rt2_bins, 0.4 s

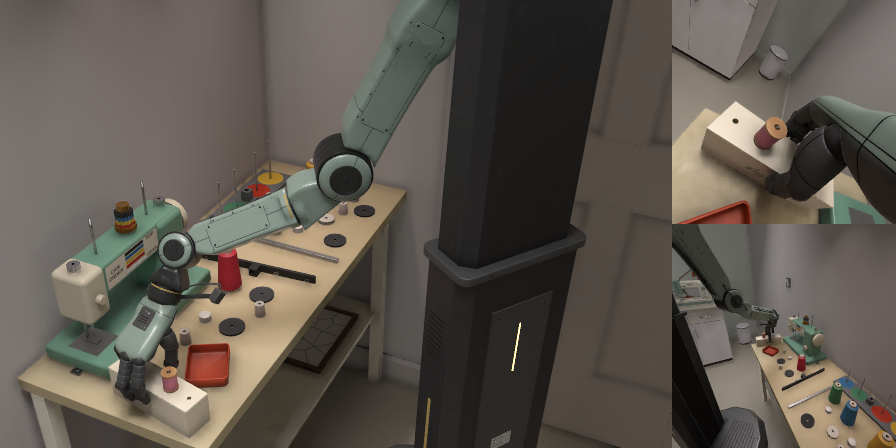R 193 541 58, 0 0 -100, -44 90 0, 52, tips 19 19 149, 31 89 150, 8 90 150, -13 51 67. Base. Camera -918 764 1102, 74 -41 -54, -48 -88 0

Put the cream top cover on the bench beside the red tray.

0 128 128 127 128 128 128 168 126 102 134 129 141 131 129 141 132 128 128 128 128 128 128
